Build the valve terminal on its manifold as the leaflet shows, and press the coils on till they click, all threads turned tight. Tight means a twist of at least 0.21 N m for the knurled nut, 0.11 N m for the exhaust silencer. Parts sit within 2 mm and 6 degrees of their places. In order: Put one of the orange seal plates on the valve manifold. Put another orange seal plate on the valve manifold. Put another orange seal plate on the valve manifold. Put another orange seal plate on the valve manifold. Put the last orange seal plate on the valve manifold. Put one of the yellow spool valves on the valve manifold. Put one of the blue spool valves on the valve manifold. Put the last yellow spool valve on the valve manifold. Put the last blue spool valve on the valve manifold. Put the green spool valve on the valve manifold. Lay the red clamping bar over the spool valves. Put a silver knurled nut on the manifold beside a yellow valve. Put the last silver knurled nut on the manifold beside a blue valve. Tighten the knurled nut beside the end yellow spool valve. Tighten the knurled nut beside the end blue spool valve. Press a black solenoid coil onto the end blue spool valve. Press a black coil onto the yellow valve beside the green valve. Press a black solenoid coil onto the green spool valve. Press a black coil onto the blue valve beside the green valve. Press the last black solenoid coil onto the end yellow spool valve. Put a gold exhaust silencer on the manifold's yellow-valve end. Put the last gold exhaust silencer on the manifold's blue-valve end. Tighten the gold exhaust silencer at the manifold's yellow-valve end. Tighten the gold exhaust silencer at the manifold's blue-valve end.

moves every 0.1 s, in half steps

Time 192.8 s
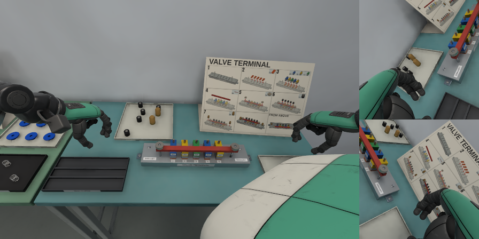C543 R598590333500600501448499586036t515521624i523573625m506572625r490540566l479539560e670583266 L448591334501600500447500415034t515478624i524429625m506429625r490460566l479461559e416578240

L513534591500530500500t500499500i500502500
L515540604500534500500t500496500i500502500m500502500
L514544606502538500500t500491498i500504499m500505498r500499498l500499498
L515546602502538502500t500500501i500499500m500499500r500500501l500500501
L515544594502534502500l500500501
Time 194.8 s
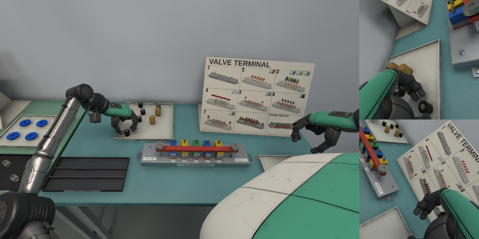C543 R598590334500600501448499586036t515521624i523573625m506572625r490540566l479539560e670582266 L454622371500600501414500448031t515476625i524430626m506430625r491460566l479461560e426596281

L500512500
hold
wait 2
Lt500493500i500506500m500505500
Li500512500m500511500
Lt500493500m500511500
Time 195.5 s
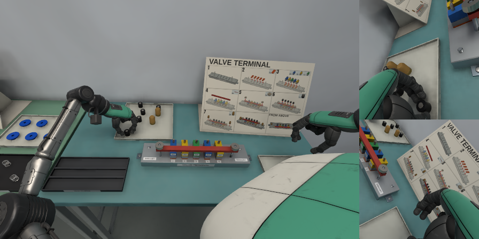C543 R598590333500600501448499586036t515521624i523573625m506572625r490540566l479539560e670582266 L454624371500600501414500448019t515471625i524437626m506437625r491460566l479461560e426597281

Lt500494500i500506500m500505500
Lt500493498i499503499m500501499r500500499l500500499
Lt502480493i498509497m500506497r500500497l500500498
Lt503471488i498514494m499512494l501500497
Lt503474490r500500497
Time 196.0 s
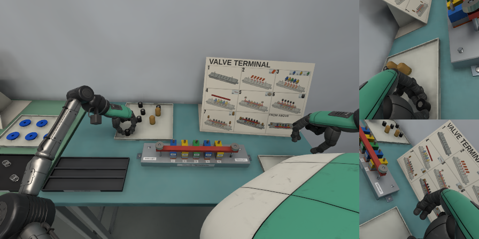C543 R598590333500600501448499586036t515521624i523573625m506572625r490540566l479539560e670582266 L454624371500600501414500448013t515467624i524439626m506439625r491460564l479461558e426597281

L502488498i497516494m499513494r500500497l501499497
L505468497500502500500
L529450487500510500500t503475490m500512495r500500497l500500498
L564444468500522500500m500511495r499500497l500500498
L595442455500532500500t503476491i498515495l500500498e504486513
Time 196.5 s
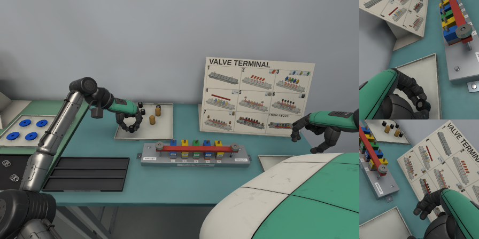C543 R598590333500600501448499586036t515521624i523573625m506572625r490540566l479539560e670582266 L463614367500600501410500457013t515467624i523439626m505440625r490460560l479460554e426595282

L610444450500536500500t503477491r500499497l500499498
L614450448500538500500i498514495m500510496l500499498
L615452446500538498500t503478492r500499498l500499498
L608458449498534500500t502479492i498513495m501509496r499499499
L597468456498530500500t502480493r499499499l500499499
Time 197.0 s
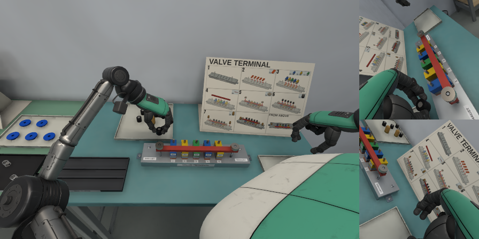C543 R598590333500600501448499586036t515521624i523573625m506572625r490540566l479539560e670583267 L489602355500600501401500485013t515467624i524439626m506440625r490459557l478459552e431594290

L573484466498524500500m500509496
L544502479500516498500t503480493i497512496r500498499e510500512
L522510490i497511496
L507506495m500508496
hold
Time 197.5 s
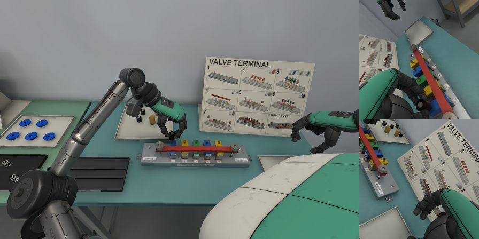C543 R598590333500600501448499586036t515521624i523573625m506572625r490540566l479539560e670583267 L500602350500600501400500497013t515468624i524439626m506440625r490457556l478458551e434594293

hold
Li498513495m500509496
L502502500498502500500t503479492
L508510503494502497500
L510512504
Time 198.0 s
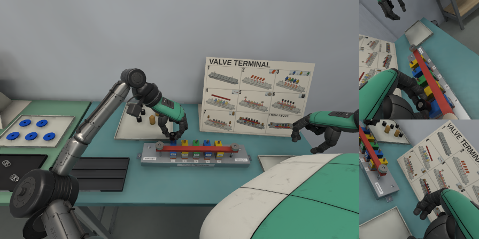C543 R598590333500600501448499586036t515521624i523573625m506572625r490540566l479539560e670583266 L501603350502600499400502498013t515468624i524439625m507440625r490457556l478458551e434594294

L506510503t503477492m499510496
L502506500t503476491i497514495
L500506500
L500508500
L500508500
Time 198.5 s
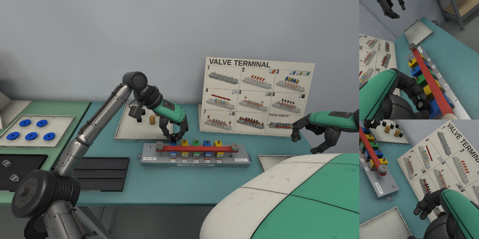C543 R598590333500600501448499586036t515521624i523573625m506572625r490540566l479539560e670583266 L501605350502600498400502498013t515468624i524439626m506440625r490457556l478458551e434595294

L500506498
hold
Lt503477492
L500500500
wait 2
L500506500
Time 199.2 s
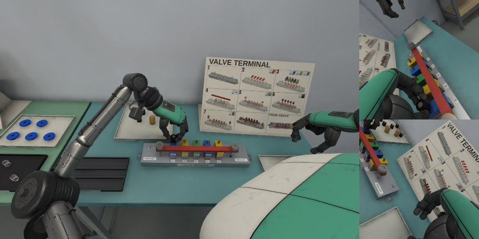C543 R598590333500600501448499586036t515521624i523573625m506572625r490540566l479539560e670583266 L501606350502600498400502498013t515468624i524439626m506440625r490457556l478458551e434596293

L500514500t503478492i497513495m500509496
L500520498
L498518498
L498520498
L500524500
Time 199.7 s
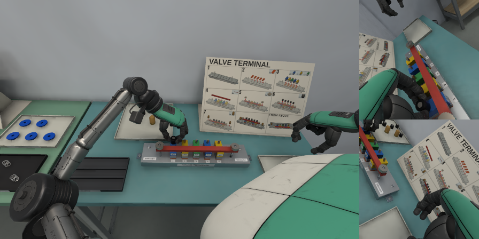C543 R598590333500600501448499586036t515521624i523573625m506572625r490540566l479539560e670583266 L501609350502600499400502498013t515468624i523440625m507440624r490457556l478458551e434597292

L500524500t504476491i498514495m499510496
Lt503473490m499511496
L498514500t503471489i498514495m499512495
L498506500t503471488
L500498500
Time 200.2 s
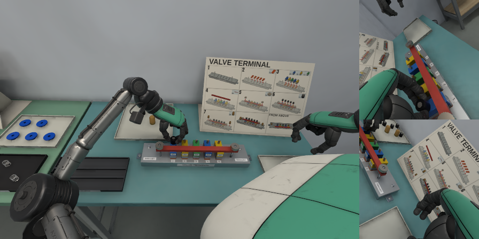C543 R598590333500600501448499586036t515521624i523573625m506572625r490540566l479539560e670583266 L501609350502600499400502498013t515468624i524440625m506440624r490457556l478458551e434597293

L500490500t504472489
L500490500
Lt503474490m500512495
Lt502476491i497514495m500511495
Lt502477491i498513495m499510495
Lt501483495i498510497m499508497
Lt500494499i499503499m500503499
L500494500t500501500i500499500m501499500
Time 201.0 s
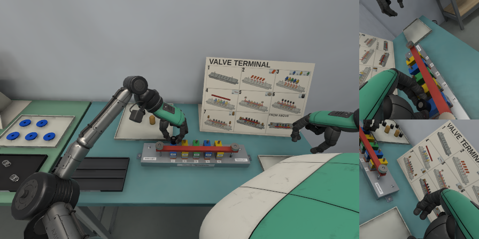C543 R598590334500600501448499586036t515521624i523573625m506572625r490540566l479539560e670583267 L501608350502600498400502498014t515468625i524439626m506439625r490457556l478458551e434597293

Li500499500m501499500
Lt500501499i500498499m500498499
Lt500502499m500498499
Lt500504500i500495500m500495500r500501501l500501501
Li500496500r500501502l500500503
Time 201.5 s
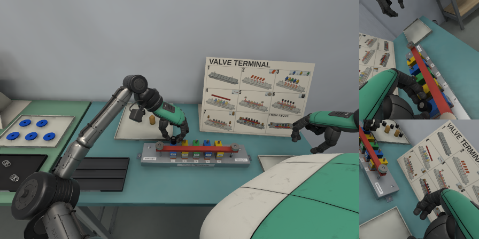C543 R598590333500600501448499586036t515521624i523573625m506572625r490540566l479539560e670583266 L501607350502600499400502498021t515472624i524435625m507436625r490457556l478458551e434597293

Lt500502500m500497500r500502506l501502505
L500502498i499500500r500501504l500501503
L500500498t500502500i499498500m500498500r500501507l501502505
L498482502500498500500t500503500i500497500m500497500r500501505
L492464509500492500500i500497500l501501503
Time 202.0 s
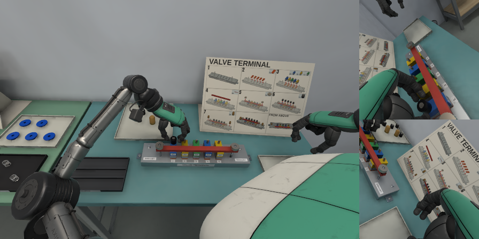C543 R598590333500600501448499586036t515521624i523573625m506572625r490540566l479539560e670583266 L501607350502600498400502498027t515474624i523432625m507432625r490459563l478461557e434596293

L473462538500472502500l500500502
L451474571500450502500l500500501e496476499
L436490593500436502500
L428502601502430502500
L428510603502430502500
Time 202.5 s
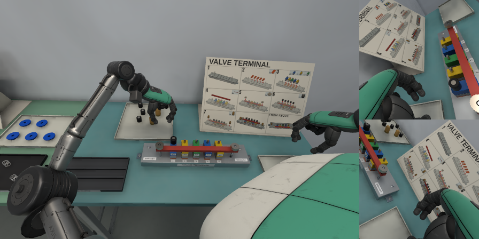C543 R598590333500600501448499586036t515521624i523573625m506572625r490540566l479539560e670583266 L489601368501600498410500456031t515476624i524430625m507430625r490460566l479461560e434591294

L428514603502430502500
L430520604502430502500
L430522602504430503500
L435524595503436505500
L441524583501442504500e526484525
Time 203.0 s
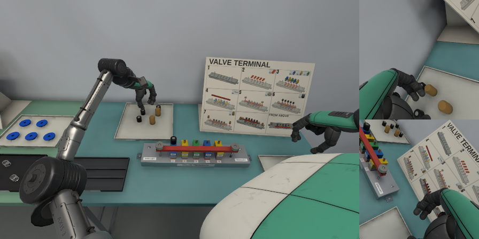C543 R598590333500600501448499586036t515521624i523573625m506572625r490540566l479539560e670583266 L470606394501600499451499413031t515476624i524430625m507430625r490460566l479461560e439590299

L454524565502452502500
L468520545502464502500
L484514524502480502500
L492506509
hold
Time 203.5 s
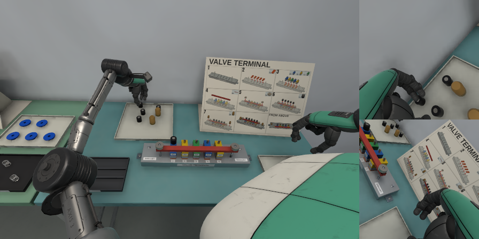C543 R598590334500600501448499586036t515521624i523573625m506572625r490540566l479539560e670583266 L463610404501600499476499403031t515476624i524430625m507430625r490460566l479461560e443588303

L500500500
L502502500
L505524497502500500500
L507546493
L505554495502502502500
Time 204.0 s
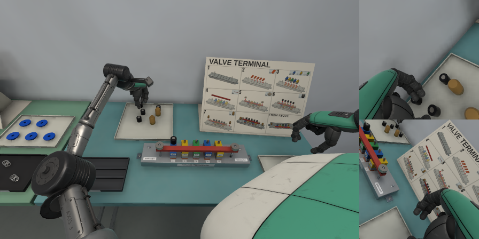C543 R598590333500600501448499586036t515521624i523573625m506572625r490540566l479539560e670583266 L464615404500600500476500403031t515476624i524430625m507430625r490460566l479461560e442590302

L502548498
L500536500500500500500
L500524500
L500512498
hold
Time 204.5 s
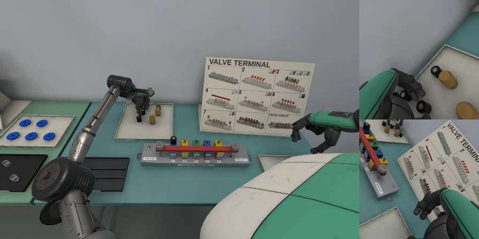C543 R598590333500600501448499586036t515521624i523573625m506572625r490540566l479539560e670583266 L464624404499600500475500403031t515476624i524430625m507430625r490460566l479461560e441594300

hold
L500498500
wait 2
Lt500495500i500506500m500505500
Lt500489500i500511500m500511500
Lt500496500i500502500m500501500
Lt501486496i499507498m499506498r500500498l500500498
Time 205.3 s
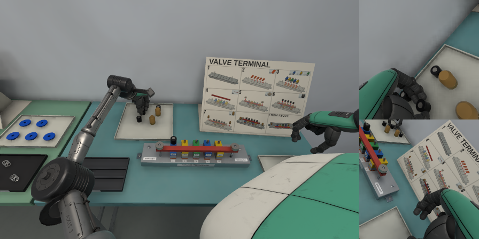C543 R598590333500600501448499586036t515521624i523573625m506572625r490540566l479539560e670583266 L464623404499600500475500403018t515470624i524437626m507437625r490460566l479461560e441594300

Lt500498499i500503499m500502499r500500501l501500500
Lt501486495i499511497m499510497r500500499l500500499
Lt503475490i498516495m499515494r500500497l501499498
Lt504468486i497517494m499516493r500500497l501500497
Lr500500497l501499497
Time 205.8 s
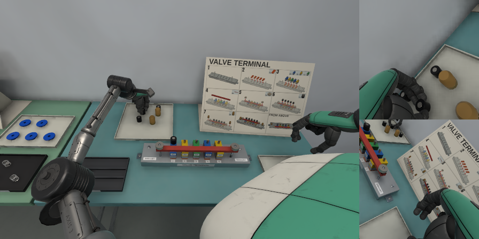C543 R598590333500600501448499586036t515521624i523573625m506572625r490540566l479539560e670583266 L464623404499600500475500403013t515467623i524439625m505439624r490460563l479460557e441594300

Lm500514494r500500497l500500498
L500488500l500500498
L500468498500502500500r500500497l500500498
L515452482500508500500
L541446452500520500500t504471487r500499497l500499498
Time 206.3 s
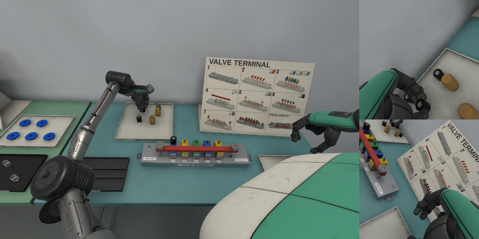C543 R598590334500600501448499586036t515521624i523573625m506572625r490540566l479539560e670583266 L465618402499600500473500404013t515467623i524439625m506439625r490460559l479460554e441593300

L561448427500528500500e468490472
L571454415500532500500e467492468
L576462409498532500500t503472488r500499499l500499499e472496471
L579468406498532500500e478498476
L581472406498534500500e481498479
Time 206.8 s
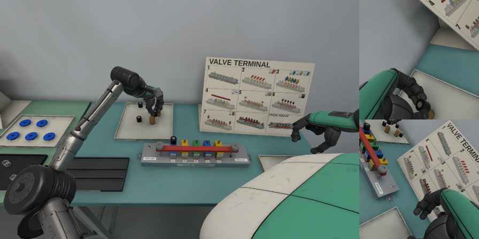C543 R598590333500600501448499586036t515521624i523573625m506572625r490540566l479539560e670583266 L481608384499600501451501413013t515467623i524439625m506439625r490459557l478459552e433591293

L581476404498534500500i498516494m499514493r499499499l500499499
L581478406498534500500
L579480406496532499500
L574484413496530497500
L564490424498526498500
